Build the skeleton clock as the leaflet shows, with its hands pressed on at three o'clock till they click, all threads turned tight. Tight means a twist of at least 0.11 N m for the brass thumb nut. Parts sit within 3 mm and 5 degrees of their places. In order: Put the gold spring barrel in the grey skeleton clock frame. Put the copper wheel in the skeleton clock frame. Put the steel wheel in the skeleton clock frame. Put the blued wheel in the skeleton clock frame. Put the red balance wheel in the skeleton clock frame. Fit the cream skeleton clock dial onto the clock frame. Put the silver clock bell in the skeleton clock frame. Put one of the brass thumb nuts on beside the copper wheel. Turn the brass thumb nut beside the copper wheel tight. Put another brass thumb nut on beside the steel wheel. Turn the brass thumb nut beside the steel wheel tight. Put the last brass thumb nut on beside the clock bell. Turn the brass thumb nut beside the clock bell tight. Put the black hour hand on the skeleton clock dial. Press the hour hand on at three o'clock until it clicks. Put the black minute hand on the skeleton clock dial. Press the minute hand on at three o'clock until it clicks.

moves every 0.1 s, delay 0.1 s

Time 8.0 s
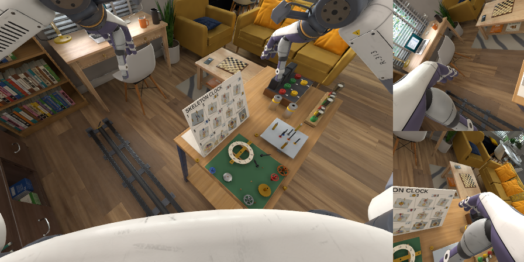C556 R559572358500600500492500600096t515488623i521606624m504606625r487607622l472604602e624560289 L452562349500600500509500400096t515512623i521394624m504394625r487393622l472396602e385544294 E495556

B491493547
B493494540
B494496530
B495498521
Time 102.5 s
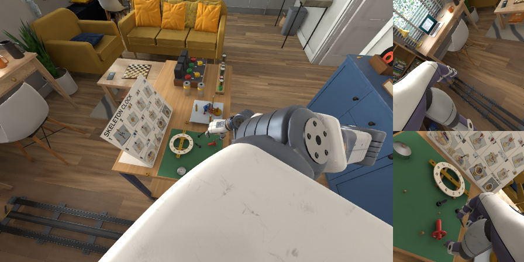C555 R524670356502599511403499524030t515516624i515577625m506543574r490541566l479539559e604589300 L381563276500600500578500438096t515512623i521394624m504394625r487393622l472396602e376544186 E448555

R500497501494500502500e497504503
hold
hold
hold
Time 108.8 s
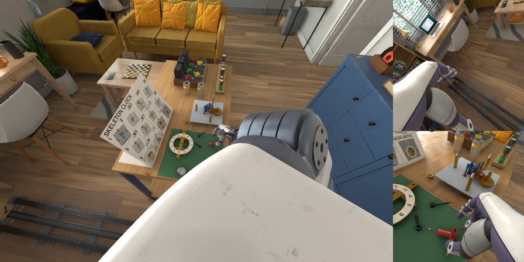C555 R526676357459591497492500600030t515516624i515578626m506544574r490540566l479539560e582618260 L381562276500600500578500438096t515512623i521394624m504394625r487393622l472396602e376544186 E448555

R500520500
R500517500
R500513500
R500510500
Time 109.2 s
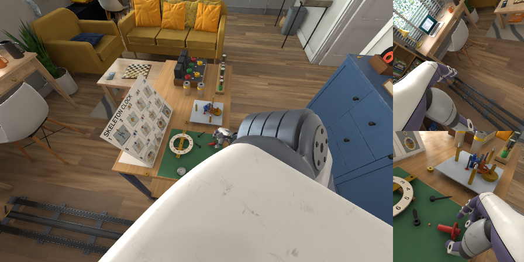C555 R526684357460591496492501600030t515516624i515578626m506544574r490540566l479539560e583617263 L381562276500600500578500438096t515512623i521394624m504394625r487393622l472396602e376544186 E448555

hold
hold
hold
Rt500505500i500494500
hold
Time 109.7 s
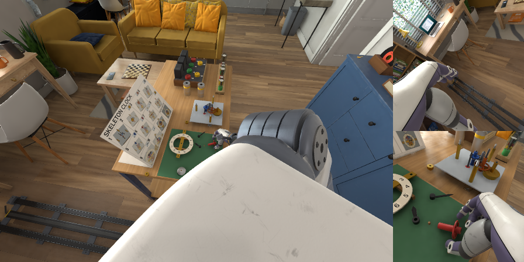C555 R526686357460591496492501600029t515517624i515577626m506544574r490540566l479539560e583618264 L381562276500600500578500438096t515512623i521394624m504394625r487393622l472396602e376544186 E448555

Rt500505500i500494500
Rt500504500i500494500
Rt500504500i500494500
Rt500501500i500493500
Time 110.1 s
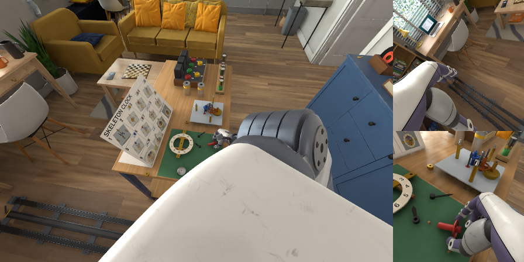C555 R526686357460592496492501600020t515522625i515570626m506543574r490540566l479539560e583618264 L381562276500600500578500438096t515512623i521394624m504394625r487393622l472396602e376544186 E448555

Rt500503499i501495499m500500499r500500499l500500499
Rt500504499m500500497r500500497l500500498
Ri500497499
Rt500504499m500500497r500500497l500501498
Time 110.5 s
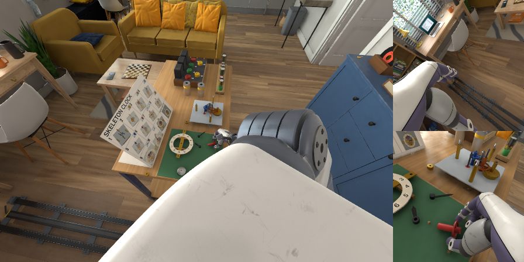C555 R526686357460592496492501600019t515522624i516568626m506544572r491540564l479539558e583618264 L381562276500600500578500438096t515512623i521394624m504394625r487393622l472396602e376544186 E448555

hold
R500498500
R500495500
R500493500
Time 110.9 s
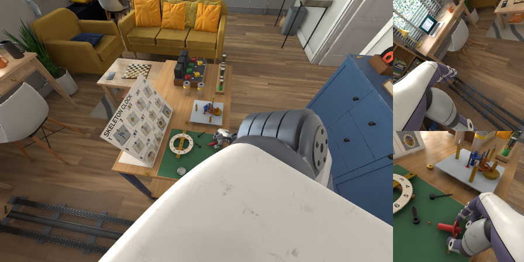C555 R526685357460592496492501600019t515522624i515568626m507544570r491540562l478540557e583618264 L381562276500600500578500438096t515512623i521394624m504394625r487393622l472396602e376544186 E448555

R500490500
R500487500
R500485500
R500484500
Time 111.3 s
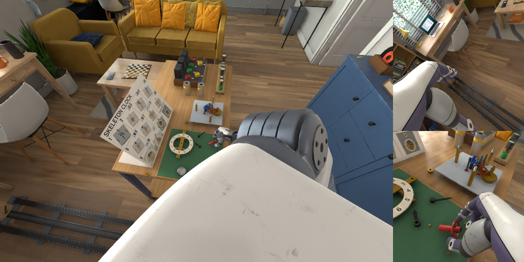C555 R526681357460592496492501600019t515522624i515568626m507544570r491540562l478540557e584617263 L381562276500600500578500438096t515512623i521394624m504394625r487393622l472396602e376544186 E448555

R500484500
R500485500
R500487500
R500489500
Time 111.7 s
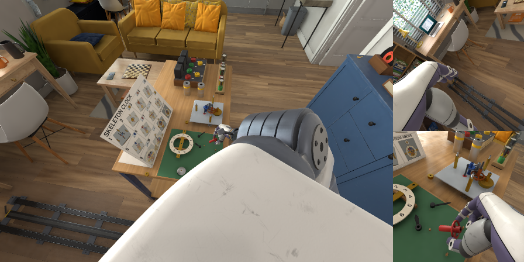C555 R526675357460592496492501600019t515522624i515568626m507544570r491540562l478540557e585616262 L381562276500600500578500438096t515512623i521394624m504394625r487393622l472396602e376544186 E448555

R500492500
hold
hold
hold
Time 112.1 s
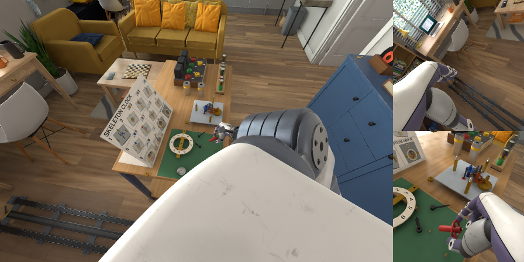C555 R526672357460592496492501600019t515522624i515568626m507544570r491540562l478540557e586615262 L381562276500600500578500438096t515512623i521394624m504394625r487393622l472396602e376544186 E448555

R497496502500500495500
R494493504500501489500
R491492506501501485500
R490496507500502484500
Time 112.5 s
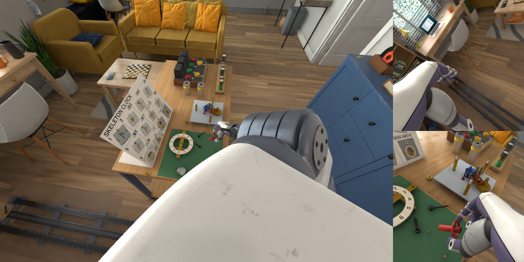C555 R525670358469595496493502600019t515522624i515568626m507544570r491540562l478540557e583617263 L380562276500600500578500438096t515512623i521394624m504394625r487393622l472396602e376544186 E448555

R490498508500502483500
R491499508501502483500
R491500508501502483500
R491501508501502483500
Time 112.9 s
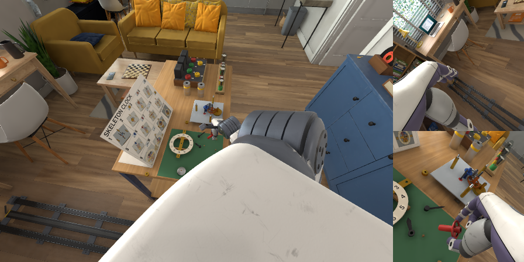C555 R522670361491600498496502600019t515522624i515568626m507544570r491540562l478540557e575624268 L381562276500600500578500438096t515512623i521394624m504394625r487393622l472396602e376544186 E448555

R490502508501502482500
R491504507501502483500
R491506506501502483500
R493508505501502483500
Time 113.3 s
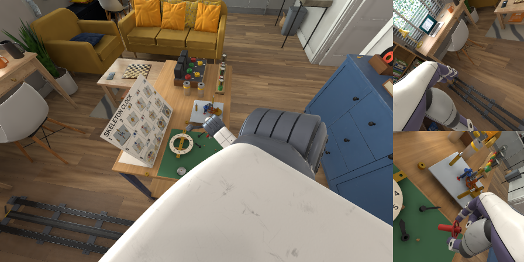C555 R519671364515599499499501600019t515522624i515568626m507544570r491540562l478540557e565629275 L381562276500600500578500438096t515512623i521394624m504394625r487393622l472396602e376544186 E448555

R493510504501501483500
R495511503502501483500
R496511502502502483500
R496511501502502483500
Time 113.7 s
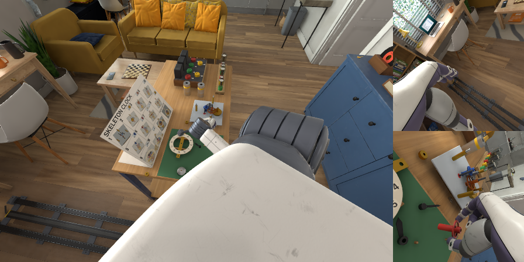C555 R517675366539592500502499600019t515522624i515568626m507544570r491540562l478540557e557632281 L381562276500600500578500438096t515512623i521394624m504394625r487393622l472396602e376544186 E448555

R496512500501501485500
R497511500501501488500
R499507500
R500503500501500498500
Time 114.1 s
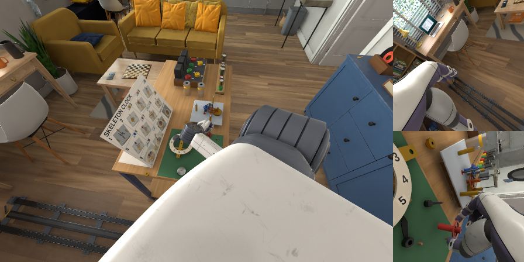C555 R517679366556583501503497600019t515522624i515568626m507544570r491540562l478540557e551634284 L381563276500600500578500438096t515512623i521394624m504394625r487393622l472396602e376544186 E448555

hold
hold
hold
R499501501499500494500
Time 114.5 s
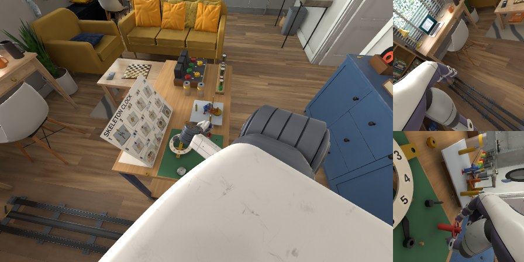C555 R517679366556583502503496600019t515522624i515568626m507544570r491540562l478540557e550634284 L381562276500600500578500438096t515512623i521394624m504394625r487393622l472396602e376544186 E448555

R498503501498500489500
R497504501498500486500
R497503500498500486500
R498502500499500491500
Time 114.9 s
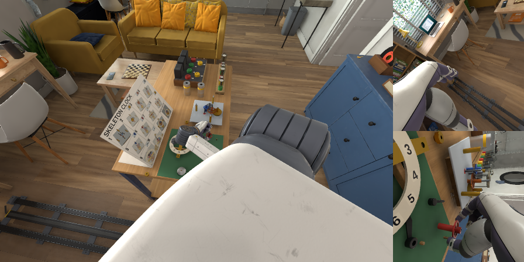C555 R517680366568573500503498600019t515522624i515568626m507544570r491540562l478540557e547635287 L381562276500600500578500438096t515512623i521394624m504394625r487393622l472396602e376544186 E448555

hold
hold
R501499500500500500500
hold
